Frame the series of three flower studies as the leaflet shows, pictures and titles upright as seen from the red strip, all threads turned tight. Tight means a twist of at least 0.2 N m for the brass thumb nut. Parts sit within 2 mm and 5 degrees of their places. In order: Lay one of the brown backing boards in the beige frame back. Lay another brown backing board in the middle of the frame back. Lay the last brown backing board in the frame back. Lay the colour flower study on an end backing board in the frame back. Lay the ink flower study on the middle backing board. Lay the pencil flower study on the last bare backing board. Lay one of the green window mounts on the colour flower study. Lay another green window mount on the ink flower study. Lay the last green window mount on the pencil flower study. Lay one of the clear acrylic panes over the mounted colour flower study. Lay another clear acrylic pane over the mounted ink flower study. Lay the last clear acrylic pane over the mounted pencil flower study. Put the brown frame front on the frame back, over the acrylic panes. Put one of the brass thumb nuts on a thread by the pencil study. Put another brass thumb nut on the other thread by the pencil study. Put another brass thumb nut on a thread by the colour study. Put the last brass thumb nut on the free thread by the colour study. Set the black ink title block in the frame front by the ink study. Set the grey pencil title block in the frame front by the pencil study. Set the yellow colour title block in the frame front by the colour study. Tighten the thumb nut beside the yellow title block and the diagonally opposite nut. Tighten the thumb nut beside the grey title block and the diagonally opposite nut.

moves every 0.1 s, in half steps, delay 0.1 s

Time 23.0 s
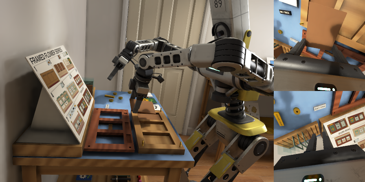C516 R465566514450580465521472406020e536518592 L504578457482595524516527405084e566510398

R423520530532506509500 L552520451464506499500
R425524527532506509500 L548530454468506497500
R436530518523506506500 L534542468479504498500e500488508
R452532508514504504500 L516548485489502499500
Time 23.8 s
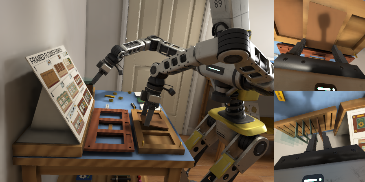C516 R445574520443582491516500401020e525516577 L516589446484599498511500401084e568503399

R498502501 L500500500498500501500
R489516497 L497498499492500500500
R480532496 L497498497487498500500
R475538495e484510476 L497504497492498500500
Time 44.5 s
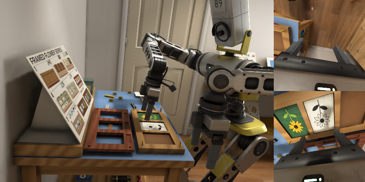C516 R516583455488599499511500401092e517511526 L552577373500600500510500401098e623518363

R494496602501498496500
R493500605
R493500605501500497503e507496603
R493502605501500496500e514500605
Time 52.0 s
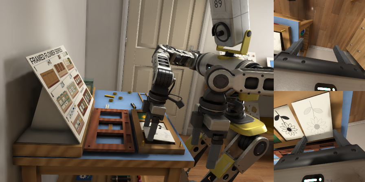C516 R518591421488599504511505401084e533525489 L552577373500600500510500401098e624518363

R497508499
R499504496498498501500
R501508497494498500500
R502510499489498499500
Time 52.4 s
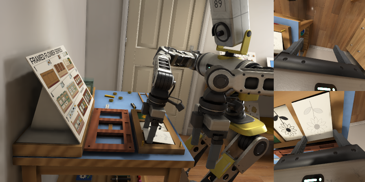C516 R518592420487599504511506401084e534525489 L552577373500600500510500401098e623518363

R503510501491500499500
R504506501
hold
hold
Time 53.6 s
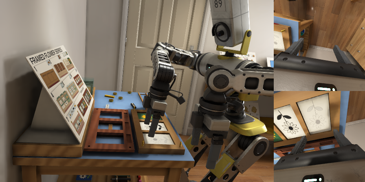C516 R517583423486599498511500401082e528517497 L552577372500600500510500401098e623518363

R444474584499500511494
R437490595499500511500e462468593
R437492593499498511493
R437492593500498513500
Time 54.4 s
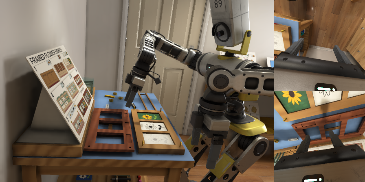C516 R492575461470595496513500401055e517508536 L552577373500600500510500401098e624518363

R439492594498500513494e504494589
R439492594497500511500e510496585
R437490595499500511493
R437492595500498513500
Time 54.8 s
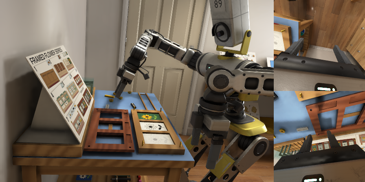C516 R481574478463593494514499401049e518507550 L552577373500600500510500401098e624518363

R437492595500498513493
R437492593500500513500
R439492592500500513493
R439492594497498511500e526514563
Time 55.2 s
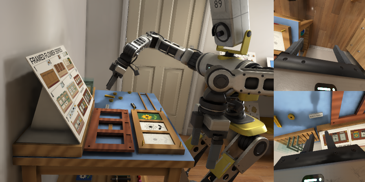C516 R465572501454588493515500401028e523511571 L552577373500600500510500401098e624518363

R437490595497498511495
R437492593498500513500
R437500587500500513497
R444516563500500508500
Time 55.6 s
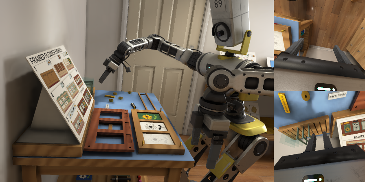C516 R454570519447584491516499401023e527514580 L552577373500600500510500401098e624518363

R454528533499500504500
R474522510
hold
R500500500
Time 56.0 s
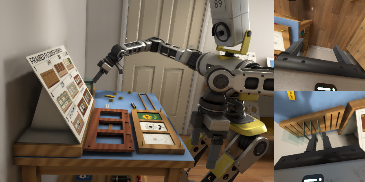C516 R444575528444582490517500401020e527518582 L552577373500600500510500401098e624518363

R500500500
R497502499
R487514498
R475528495
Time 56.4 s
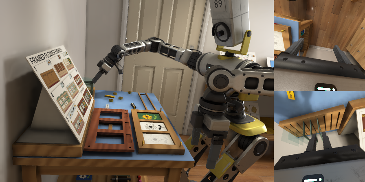C516 R443575528444582490516500401020e526518581 L552577373500600500510500401098e623518363

R472536496
R475532495
R487518498
hold
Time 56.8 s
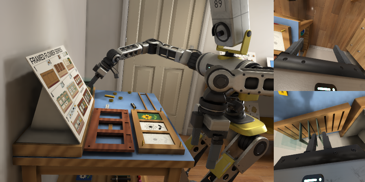C516 R438582527444582490516500401020e524520577 L552577373500600500510500401098e623518363

hold
R500500500501500502480
hold
R500500500500500500500
hold
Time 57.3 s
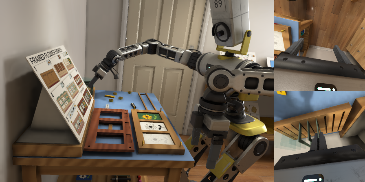C516 R438582527443582491517500401002e523521577 L552577373500600500510500401098e623518363

R500498500 L497500505
R500484500 L480496529504498501500
R503468501 L461490556511496503500
R516462504e512480513 L448486577518496503500
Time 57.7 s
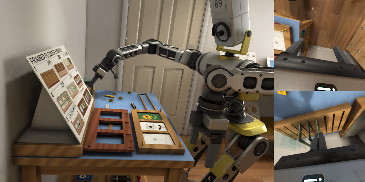C516 R438581527443582491517500401002e524520577 L550577375500600501511501401098e622518363

R531464505 L444486584518496505500
R553472509 L442486589518494505500
R571480514 L440484590520494504500e439482519
R581486511497500499500 L440484590520494504500e440480523
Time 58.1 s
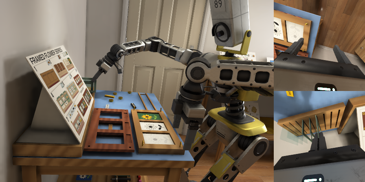C516 R447573528443582491516500401002e530517585 L537574395496599516515516402098e606514366

R583486504495500497500 L440484590520496504500
R581488492488498495500 L440484590520496504500
R576486476482496495500 L440482590519494507500
R567488465477494493500 L440482590519494507500
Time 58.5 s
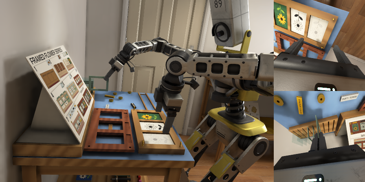C516 R462570529444582487517495402002e537519593 L526571412493596528517529406098e596512371

R556490458474494491500 L440484590520496504500e442498535
R547494454472494492500 L439484588520496504500
R540492454473494494500 L439482588518494505500
R538492453473494494500 L440482590518494505500
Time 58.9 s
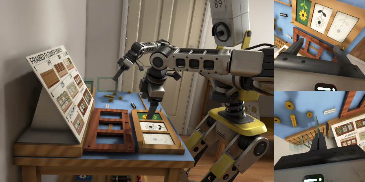C516 R474568520449581470520477405002e541522598 L513567431489591541519542412098e584512378

R538492453470494492500 L438482590521494506500
R538492453470494492500 L439484588521494506500e450510547
R538490455473496494500 L439484588518494505500
R538490455473494494500 L439482588518496505500
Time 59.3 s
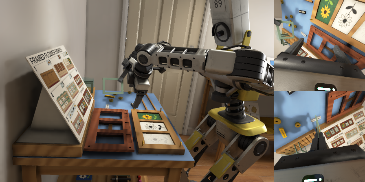C516 R482566510455575451522457413002e543524600 L500563450484583553522555420098e572515387

R538490455473494494500 L440482590520496504500
R538490455472494492500 L442486589518494505500
R537490457475494493500e503500501 L445494586516494505500
R531492463477496494500e503496503 L457510572512496505500
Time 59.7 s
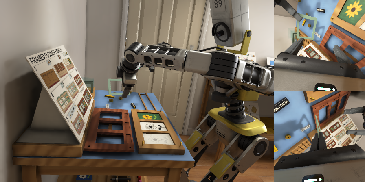C516 R491564500460566436523439424002e544526601 L487560469480575563523566429098e562519401

R523494472482496497500 L472524551
R514496483491498499500 L487518527503500501500
L496506508
R500500500500500500500
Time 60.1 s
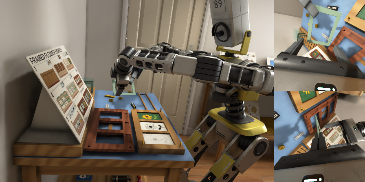C516 R496562494464558427522429433002e544525601 L480563481478571567522570433098e556523411

hold
L500500500
R500500500 L499502503500500500497
L498508507
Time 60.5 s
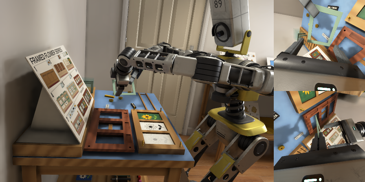C516 R496562494464558427522429433002e544525601 L480563481478571567522571433098e557524411

L496516514500500500496
L495520518
L495518518
L497510511
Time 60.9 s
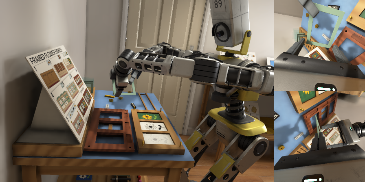C516 R496562494464558427522429433002e544525601 L479566483478571567522571433092e556525413

L499504503
hold
L500500500500500500487
L500500500
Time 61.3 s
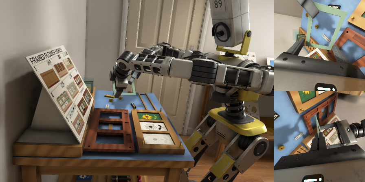C516 R496562494464558427522429433002e544525601 L479567485478571567522571433084e555526414

hold
hold
R500500500500500500518 L500500500500500500494
hold
hold
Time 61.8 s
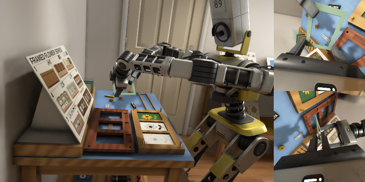C516 R496562494464558427522429433020e544525601 L479567485478571567522571433084e555526414

hold
R501498502 L501502497
R506486519 L508516485
R507476537503500501500 L516532472496500499500e508498472
R485482553513502502500 L532536467485504498500
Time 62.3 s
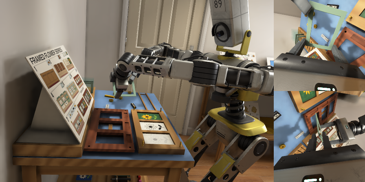C516 R497560498464558427523430432020e548527603 L481571482478572566522570432084e556526411

R454496562525504505500 L543532470472506498500
R431508561530506508500 L548528479467506495500
R423518555532506509500 L548518485465508496500
R418522553534506508500 L549514489465508496500
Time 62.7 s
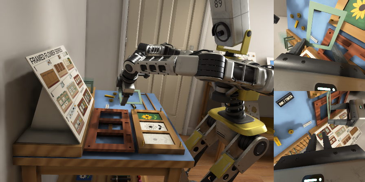C516 R486560510459568439523443421020e549527604 L489576477481583553521556420084e558521408

R417522551534508508500 L547512490465508496500
R417520551534508508500 L546512488465506494500
R417520551534508508500 L546512488465506494500
R418520553534508508500e467476468 L546512488467508495500
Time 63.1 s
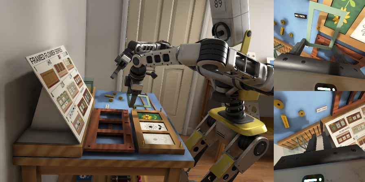C516 R469565520452578460521466408020e542523599 L499578475486594530517532407084e559511411

R418518553534508508500e466476464 L546514488467508495500
R417518551533506511500e465480461 L546522488467506495500
R421524548530506510500 L543532489468506497500
R433528533523504506500 L531542492476504497500
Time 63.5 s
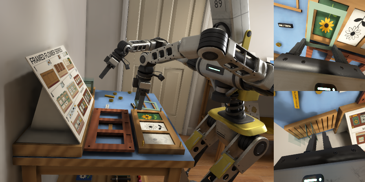C516 R449570533445582484518493402020e533518589 L510584472490599504512506401084e560503419

R451532517514504504500 L516546497487502498500e491506524
R475524506 L506532498e493506513
L502512499
hold
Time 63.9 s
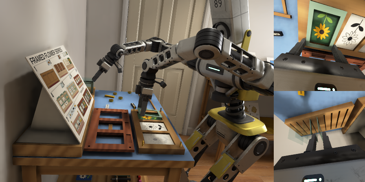C516 R442574535444582491516500401020e529518585 L512590471491600498512499401084e559504422

hold
R489516497 L497504499493500498500
R477532494 L497508499489500497500
R474540496 L498512501491500497500
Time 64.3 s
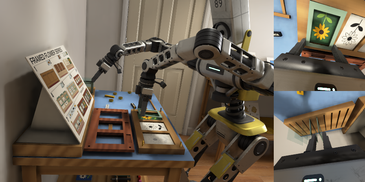C516 R441576535443582490516500401020e529518584 L512591471492600496511497401084e558504423

R478532496 L500512500
R489518497 L501508502500500500500
R496506499 L499504503503500501500
L501506502509502501500
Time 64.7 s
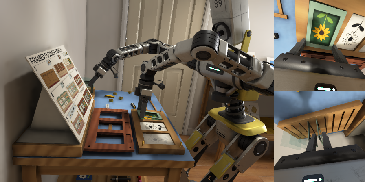C516 R437582534443582490516500401020e526521580 L512593471493599493511494401084e557506426

L503508501511502501500
L504506501509500501500
L504502501
L502500499500500500500
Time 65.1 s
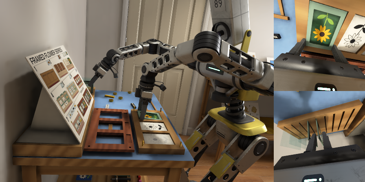C516 R437582534443582490516500401020e525521580 L513594472492600499511500401084e558506422

hold
hold
hold
R500500500500498500480 L502500499500500500510
L502500499500500500508
